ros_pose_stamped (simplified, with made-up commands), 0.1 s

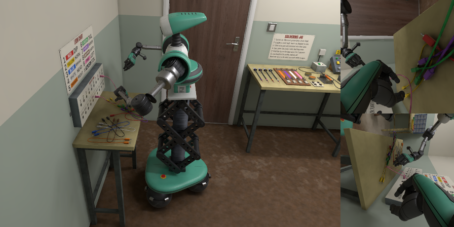R 431 -317 980, 71 25 -66, -34 94 -1, 10, tips 15 29 124, 15 65 126, 6 44 74, -10 40 66, -22 39 60. L 430 -8 867, 61 -40 -69, 55 83 0, 11, tips 15 -28 124, 15 -65 125, 6 -44 74, -10 -40 66, -21 -39 59. Base. Camera 35 1625 1768, 1 -85 -52, -100 -3 4
right_pose: {position: {x: 0.4306, y: -0.3173, z: 0.9799}, orientation: {x: -0.157, y: 0.896, z: 0.068, w: 0.409}}
right_gripper: {position: 0.0099}
right_thumb: {thumb_x: 0.0147, thumb_y: 0.0292, thumb_z: 0.1243}
right_index: {index_x: 0.0153, index_y: 0.0645, index_z: 0.1256}
right_middle: {middle_x: 0.0064, middle_y: 0.0437, middle_z: 0.0745}
right_ring: {ring_x: -0.0101, ring_y: 0.0402, ring_z: 0.0660}
right_little: {little_x: -0.0216, little_y: 0.0394, little_z: 0.0597}
left_pose: {position: {x: 0.4303, y: -0.0079, z: 0.8669}, orientation: {x: 0.265, y: 0.880, z: -0.112, w: 0.377}}
left_gripper: {position: 0.0110}
left_thumb: {thumb_x: 0.0147, thumb_y: -0.0285, thumb_z: 0.1244}
left_index: {index_x: 0.0151, index_y: -0.0653, index_z: 0.1253}
left_middle: {middle_x: 0.0065, middle_y: -0.0436, middle_z: 0.0739}
left_ring: {ring_x: -0.0098, ring_y: -0.0405, ring_z: 0.0659}
left_little: {little_x: -0.0214, little_y: -0.0391, little_z: 0.0593}
base: {forward: 0.0000, left: 0.0000, turn_left: 0.000}

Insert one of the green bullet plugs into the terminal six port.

right_pose: {position: {x: 0.4307, y: -0.3176, z: 0.9798}, orientation: {x: -0.157, y: 0.896, z: 0.067, w: 0.409}}
right_gripper: {position: 0.0098}
right_thumb: {thumb_x: 0.0146, thumb_y: 0.0293, thumb_z: 0.1243}
right_index: {index_x: 0.0146, index_y: 0.0643, index_z: 0.1255}
right_middle: {middle_x: 0.0063, middle_y: 0.0435, middle_z: 0.0742}
right_ring: {ring_x: -0.0102, ring_y: 0.0402, ring_z: 0.0653}
right_little: {little_x: -0.0214, little_y: 0.0394, little_z: 0.0598}
left_pose: {position: {x: 0.4293, y: -0.0055, z: 0.8418}, orientation: {x: 0.276, y: 0.872, z: -0.118, w: 0.387}}
left_gripper: {position: 0.0109}
left_thumb: {thumb_x: 0.0143, thumb_y: -0.0278, thumb_z: 0.1249}
left_index: {index_x: 0.0152, index_y: -0.0651, index_z: 0.1253}
left_middle: {middle_x: 0.0064, middle_y: -0.0436, middle_z: 0.0740}
left_ring: {ring_x: -0.0098, ring_y: -0.0405, ring_z: 0.0660}
left_little: {little_x: -0.0208, little_y: -0.0395, little_z: 0.0591}
